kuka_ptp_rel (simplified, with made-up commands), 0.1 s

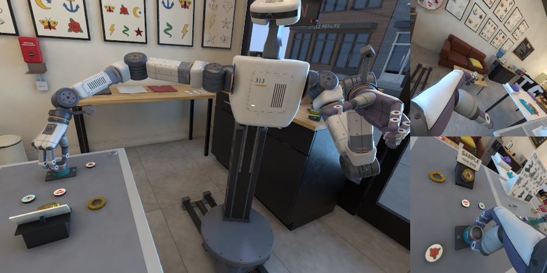R joints 68 101 -89 73 123 -40 -39, 388 -724 44, -1 0 -100, 100 -8 -1, 31, tips 14 22 124, 24 68 126, 6 68 125, -10 40 60, -21 39 54. L joints 42 17 -21 132 17 -85 100, 560 68 327, 52 -80 -28, -84 -53 -4, 96, tips 15 12 123, 21 -106 124, 4 -106 125, -13 -107 122, -28 -104 102. Torso joints 677. Base. Camera 969 -234 449, -91 -1 -41, -4 100 7

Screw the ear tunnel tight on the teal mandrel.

R: PTP_REL {A1 -4.08, A2 0.58, A3 3.18, A4 3.10, A5 -10.13, A6 2.00, A7 15.91}
R: GRIP(16.1)
